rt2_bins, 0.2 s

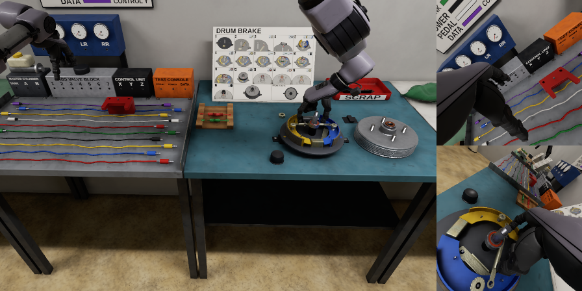R 271 -518 70, 0 1 -100, 14 99 1, 42, tips 13 8 124, 24 86 126, 5 44 63, -12 43 57, -28 40 51. L 335 328 220, 0 0 -100, -100 0 0, 96, tips 15 12 123, 26 -105 124, 5 -106 125, -16 -106 122, -40 -102 103. Base. Camera -586 -227 635, 78 3 -63, 3 -100 -1

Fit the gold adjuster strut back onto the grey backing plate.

0 128 128 126 128 128 128 183 128 128 128 128 128 128 128 128 128 128 128 128 128 128 128 128 128 128 128 128 128 0 128 128 128 128 128 128 128 128 128 128 128 128 128 128 128 128 128 128
